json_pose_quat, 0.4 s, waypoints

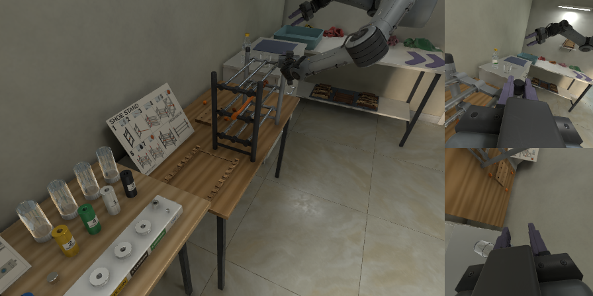R 520 -253 468, 67 55 -50, 37 34 87, 40. L 428 173 407, 31 -95 -2, -95 -31 1, 23. Base. Camera 150 1498 862, 34 -71 -62, -90 -43 0
{"right": {"position": [0.520, -0.253, 0.468], "rotation": [0.221, 0.360, 0.787, 0.449], "gripper": 0.040}, "left": {"position": [0.428, 0.173, 0.407], "rotation": [0.413, 0.583, -0.415, 0.563], "gripper": 0.023}, "base": [0.000, 0.000, 0.000]}

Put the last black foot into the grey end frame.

{"left": {"position": [0.425, 0.175, 0.390], "rotation": [0.410, 0.598, -0.415, 0.549], "gripper": 0.000}}
